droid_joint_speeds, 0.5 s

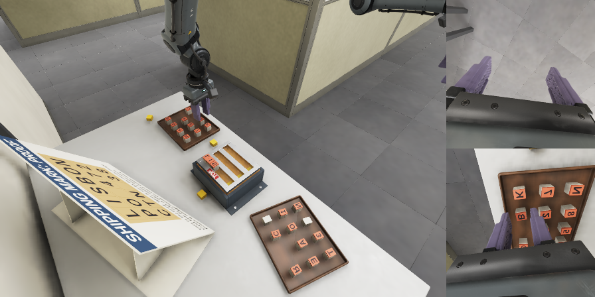R joints -47 86 -79 120 41 -26 -98, -128 -419 59, 0 0 -100, -24 -97 0, 34. L joints 35 -16 -34 72 23 -111 15, 531 -57 217, 0 0 -100, 0 100 0, 94. Torso joints 581. Camera 257 -915 561, -34 57 -74, 87 50 -2

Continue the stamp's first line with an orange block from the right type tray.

[0.02, -0.04, 0.02, -0.04, -0.04, 0.00, 0.01, 0.64, 0.00, 0.00, 0.00, 0.00, 0.00, 0.00, 0.00, 0.00, 0.000]
